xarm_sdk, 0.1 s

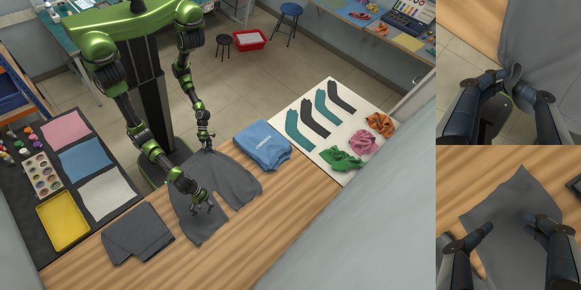R 691 -175 874, 44 -20 -87, -52 -85 -6, 51, tips 0 -35 146, 12 33 147, -12 33 147. L 363 135 804, 42 3 -91, 48 -85 19, 0, tips 0 3 141, 12 -9 145, -12 -9 145. Base. Camera 982 -423 2160, -37 39 -84, 65 76 7
right.set_servo_cartesian([690.6, -174.8, 873.5, -176.2, -28.8, -32.9])
right.set_gripper_position(345)
right.move_thumb(0.0, -34.8, 145.5)
right.move_index(11.5, 33.5, 146.7)
right.move_middle(-11.5, 33.3, 146.7)
left.set_servo_cartesian([363.2, 135.5, 803.5, 168.1, -21.9, 34.1])
left.set_gripper_position(0)
left.move_thumb(0.0, 3.2, 141.1)
left.move_index(11.5, -9.0, 145.2)
left.move_middle(-11.5, -8.6, 144.8)
base.move(0.0, 0.0, 0.0)

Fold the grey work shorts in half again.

right.set_servo_cartesian([690.1, -174.5, 891.7, -176.2, -28.8, -32.9])
right.set_gripper_position(348)
right.move_thumb(0.0, -34.4, 145.6)
right.move_index(11.5, 33.1, 146.7)
left.set_servo_cartesian([362.9, 135.8, 802.8, 168.1, -21.9, 34.1])
left.move_thumb(0.0, -10.9, 133.1)
left.move_index(11.5, 5.7, 138.3)
left.move_middle(-11.5, 4.4, 138.3)
